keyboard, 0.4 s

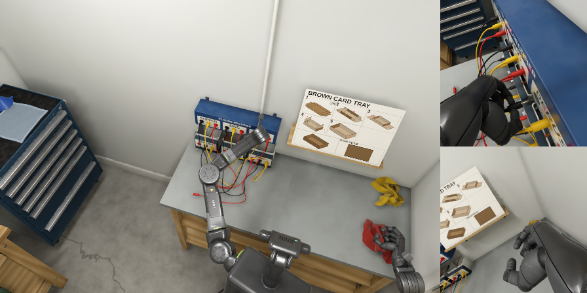R 609 1230 483, -53 43 74, 81 0 58, 10, tips 18 29 106, 18 65 108, 6 43 74, -10 40 66, -21 39 59. L 152 1380 1034, 36 89 29, 92 -27 -30, 2, tips 18 -35 106, 18 -57 108, 6 -45 62, -10 -43 55, -22 -42 51. Base. Camera 1602, -1 81 59, 100 1 0

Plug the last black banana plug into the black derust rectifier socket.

L> d3 w10 k1 e2 x2
